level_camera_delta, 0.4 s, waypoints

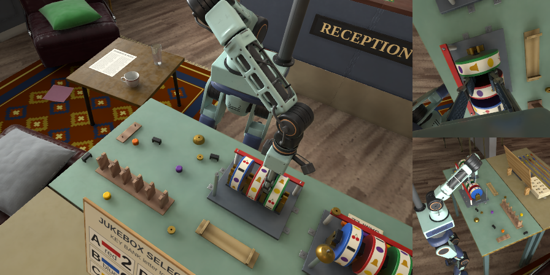R 235 740 452, 1 100 0, -53 1 -85, 33. Base. Camera 855, 4 76 65, 100 -5 0

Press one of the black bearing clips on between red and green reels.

R500499500500499501515 B500500500
